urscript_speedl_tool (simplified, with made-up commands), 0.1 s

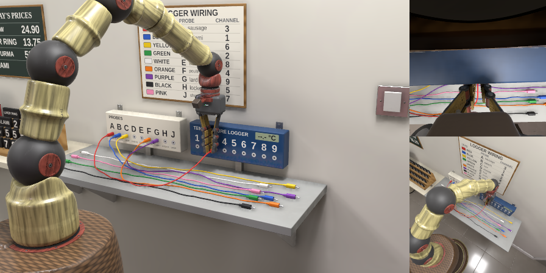R 10 454 1445, -1 100 0, 87 1 -50, 11. Base. Camera 549, -1 28 96, 100 3 0

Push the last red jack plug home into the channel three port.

speedl(in_tool([0.019, 0.001, -0.006, 0.00, 0.00, 0.00]), a=5)
rq_move(255)
set_base([0.000, 0.000, 0.00])
